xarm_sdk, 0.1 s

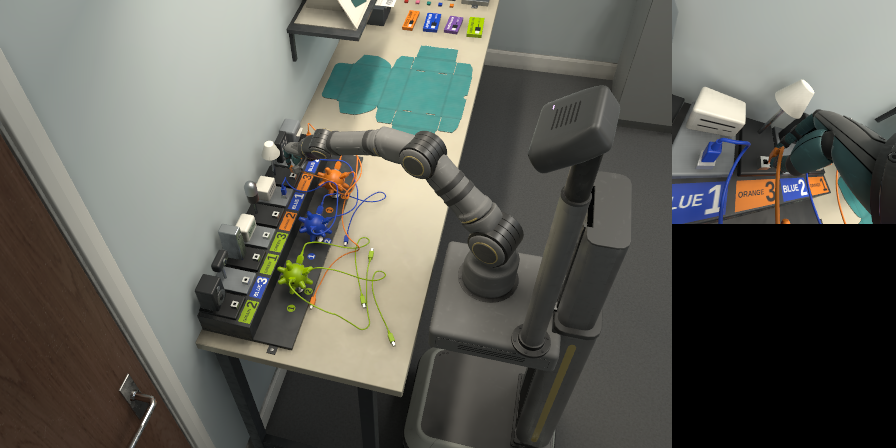R 651 -223 134, 17 -2 -99, 80 -58 15, 1, tips 10 29 105, 14 49 106, 5 38 53. Base. Camera 73 1019 1491, 22 -60 -77, -96 -27 -7
arm.set_servo_cartesian([650.6, -223.3, 133.6, 171.4, -4.4, 54.9])
arm.set_gripper_position(13)
arm.move_thumb(9.9, 29.5, 104.8)
arm.move_index(13.8, 48.9, 105.8)
arm.move_middle(5.5, 37.8, 52.9)
base.move(0.0, 0.0, 0.0)

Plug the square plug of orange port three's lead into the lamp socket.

arm.set_servo_cartesian([650.6, -223.3, 133.7, 171.4, -4.4, 54.9])
arm.set_gripper_position(0)
arm.move_thumb(13.6, 40.6, 101.7)
arm.move_index(14.8, 39.9, 102.8)
arm.move_middle(5.5, 37.8, 52.8)
base.move(0.0, -0.1, 0.0)
